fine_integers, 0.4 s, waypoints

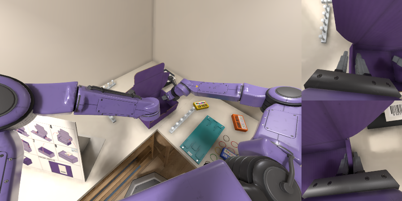R 569 -272 31, 51 24 -82, 39 -92 -3, 14. L 475 -61 101, 60 15 -79, 26 -97 1, 26. Base. Head -18 50. Camera 123 -25 594, 61 -20 -77, -31 -95 0
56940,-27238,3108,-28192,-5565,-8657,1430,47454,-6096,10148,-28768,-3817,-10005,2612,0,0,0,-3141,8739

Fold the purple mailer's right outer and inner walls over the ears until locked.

56857,-26607,3187,-28164,-5448,-8749,616,47611,-5331,10721,-29129,-2972,-10524,2804,7,0,9,-3154,8753
